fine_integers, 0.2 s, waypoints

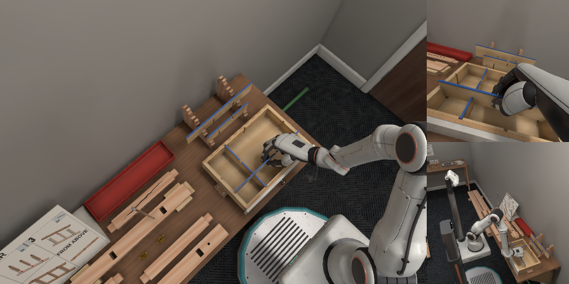R 479 -122 99, 17 39 -91, 98 -12 13, 0, tips 21 55 176, 34 76 177, 9 77 177, -15 61 79, -31 60 72. Base. Camera 403 268 1257, 23 -23 -94, -69 -73 1
47877,-12243,9935,-21457,-19580,-5887,0,2115,5509,17583,3354,7562,17741,914,7714,17692,-1468,6113,7941,-3126,5961,7230,0,0,0

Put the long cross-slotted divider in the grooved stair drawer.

47824,-12365,9375,-21465,-19584,-5887,0,2531,8511,16295,3074,6244,17143,779,6408,17022,-1504,6164,7899,-3058,5951,7231,8,-10,0
